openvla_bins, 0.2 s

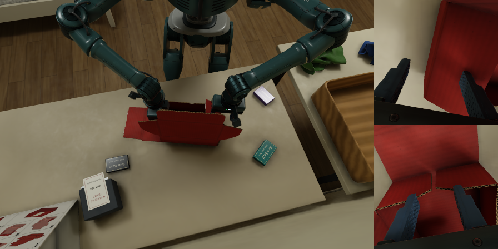R -104 -32 889, 9 39 92, 8 -92 39, 46. L 137 -33 851, -7 37 92, -99 -10 -4, 66. Base. Camera 896, 1 -38 -92

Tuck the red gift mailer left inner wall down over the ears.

128 128 128 128 128 128 108 118 131 143 136 138 125 185 128 128 128
